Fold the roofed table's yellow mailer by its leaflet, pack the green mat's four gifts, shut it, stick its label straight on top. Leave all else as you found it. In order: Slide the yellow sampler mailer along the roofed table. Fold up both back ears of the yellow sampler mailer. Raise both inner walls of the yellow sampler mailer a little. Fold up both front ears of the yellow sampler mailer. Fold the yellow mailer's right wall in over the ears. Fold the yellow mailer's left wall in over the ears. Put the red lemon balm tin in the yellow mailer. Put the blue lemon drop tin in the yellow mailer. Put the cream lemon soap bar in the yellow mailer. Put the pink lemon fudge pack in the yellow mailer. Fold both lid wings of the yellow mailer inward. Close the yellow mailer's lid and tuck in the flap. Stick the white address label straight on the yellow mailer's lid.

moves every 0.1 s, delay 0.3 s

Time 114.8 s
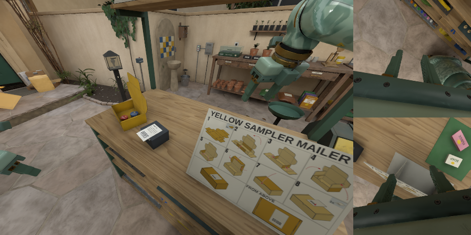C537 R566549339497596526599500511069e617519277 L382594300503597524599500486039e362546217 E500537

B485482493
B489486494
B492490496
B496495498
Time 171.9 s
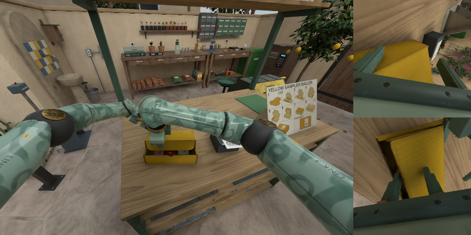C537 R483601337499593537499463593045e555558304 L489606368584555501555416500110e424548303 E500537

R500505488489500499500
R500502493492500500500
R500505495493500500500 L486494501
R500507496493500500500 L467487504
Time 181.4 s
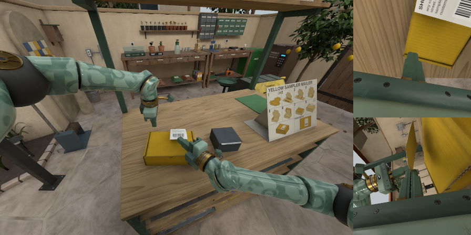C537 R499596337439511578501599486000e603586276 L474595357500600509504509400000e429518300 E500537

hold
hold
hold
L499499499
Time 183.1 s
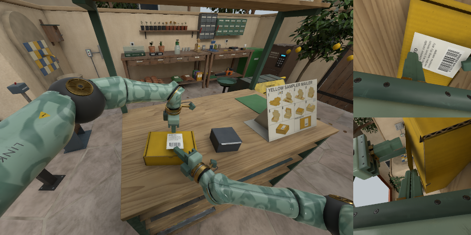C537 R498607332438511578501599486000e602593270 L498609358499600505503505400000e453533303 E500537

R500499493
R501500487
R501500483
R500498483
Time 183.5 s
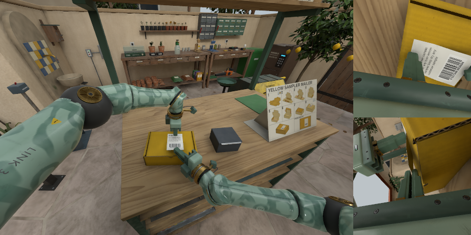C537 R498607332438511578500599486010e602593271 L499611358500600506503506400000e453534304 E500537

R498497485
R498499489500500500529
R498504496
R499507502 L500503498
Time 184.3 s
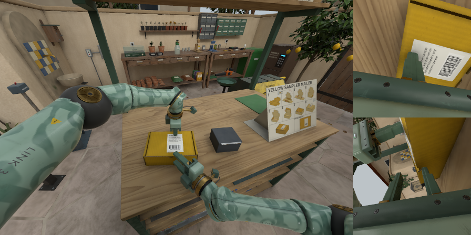C537 R498608323438511578501599486040e603596266 L499611357500600506503506400000e451532304 E500537

L501505468
L501505467498501500500
R499499503 L500505467
L500505469
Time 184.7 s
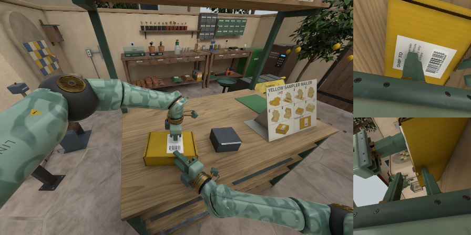C537 R498608325438512577501599486040e603595267 L499611348500600507504507400000e447527303 E500537

L500504479
L500504489
hold
hold
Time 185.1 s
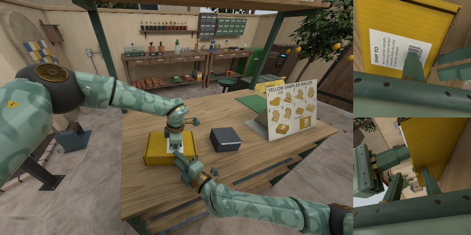C537 R498609325438512577501599486040e603595267 L499611337500600507503507400000e443523303 E500537

R518491495501501500526 L496481496
R537484490 L489461496498500500540e486473491
R546485492 L473460500500500500540e473471489
R549490500 L457472501500500500540e463478489
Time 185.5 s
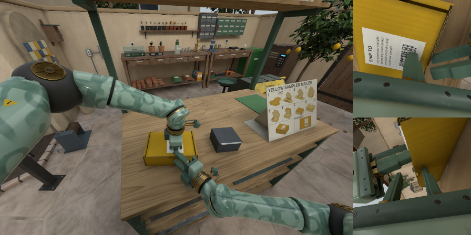C537 R501607324438512578501599486041e606594265 L499608334500600506503506400000e442520301 E500537

R549492506 L448480503499500500526
R549493507 L447484503
R550493507 L447485502
R547493506 L447484502
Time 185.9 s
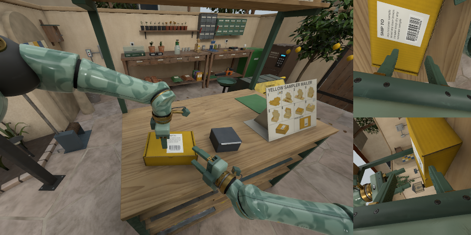C537 R522602324438511578501599486066e623581256 L483595335500600506503506400066e427510297 E500537

R528496504 L446485503e458499481
R509499501 L450487502e460507483
L469492502e475506489
L490496501
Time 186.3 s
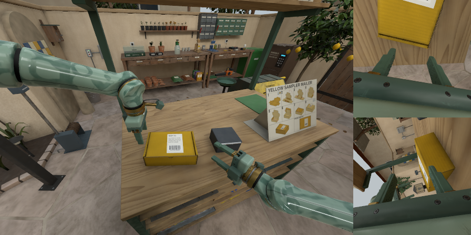C537 R540600326438512578501599486066e631570246 L459588336500600505502505400066e408508289 E500537

L500499499500499501500
hold
L499500500
hold
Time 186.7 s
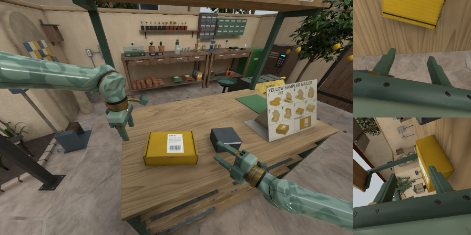C537 R540600326438511578501599486066e631570246 L452586336500600505503505400066e401509286 E500537

hold
hold
hold
hold
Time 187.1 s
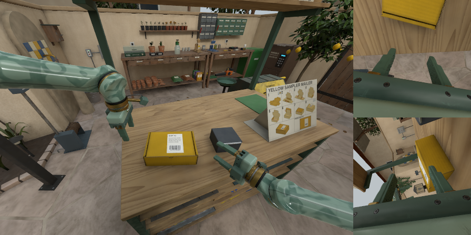C537 R540600326438511578501599486066e632570246 L452587337500600505503505400066e402509286 E500537

hold
hold
hold
hold
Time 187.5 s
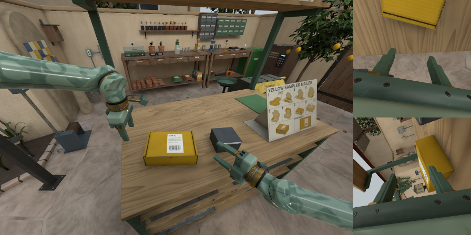C537 R540600326438511578501599486066e632570246 L452587337500600505503505400066e402509286 E500537

hold
hold
hold
hold
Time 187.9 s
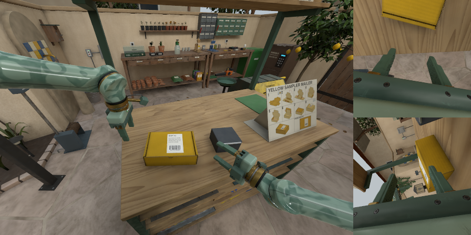C537 R540600326438511578501599486066e632570246 L452587337500600505503505400066e402509286 E500537

done
